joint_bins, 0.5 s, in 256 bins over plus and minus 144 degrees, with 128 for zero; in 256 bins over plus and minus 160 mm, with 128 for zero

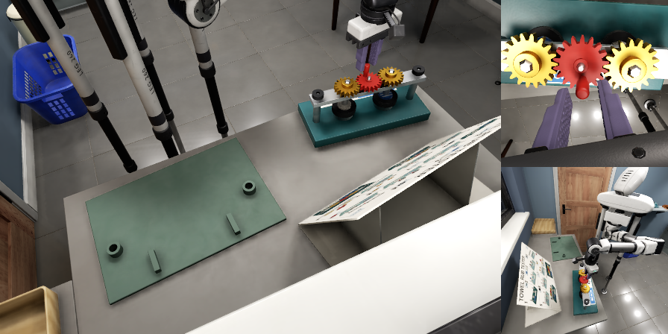R joints -59 107 82 111 71 91 -16, 688 8 993, 0 0 -100, -61 -80 0, 28. Torso joints 609. Camera 770 -746 1580, -31 51 -80, 91 39 -10

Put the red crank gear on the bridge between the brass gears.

125 133 120 128 121 133 128 139 128
